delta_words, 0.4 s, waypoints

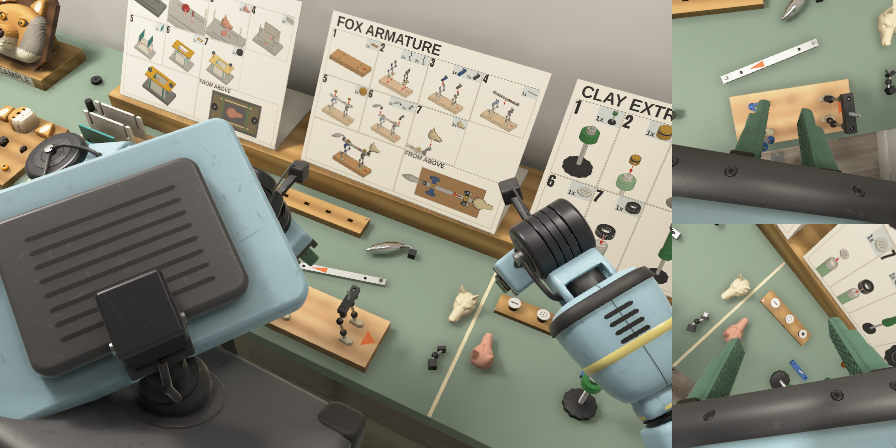R 257 744 557, 16 86 48, 79 -40 46, 86. L -76 817 645, 31 91 27, 65 1 -76, 30. Base. Camera 991, -2 76 65, 100 3 0

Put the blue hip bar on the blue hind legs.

R right 38 down 40 near 18 tipnear 11 ccw 26 tipright 10 L left 2 away 2 tipaway 0 B501500500
